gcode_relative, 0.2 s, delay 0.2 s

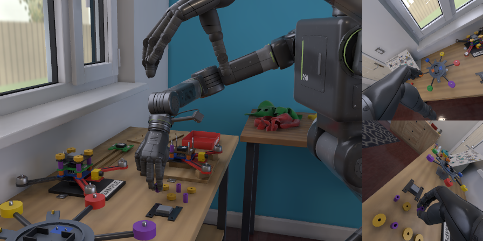R 491 49 800, -1 0 -100, 32 95 0, 3, tips 15 38 124, 24 56 125, 6 56 125, -10 43 56, -22 42 51. L 450 386 1136, 0 0 -100, -100 0 0, 96, tips 15 12 123, 21 -106 124, 4 -106 125, -13 -107 122, -28 -104 102. Camera 509 978 1194, -8 -97 -23, -100 8 2

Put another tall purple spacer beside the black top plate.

T1 G91 G1 X0.2 Y0.2 Z-3.0 A0.0 B0.0 C0.0 S0.0
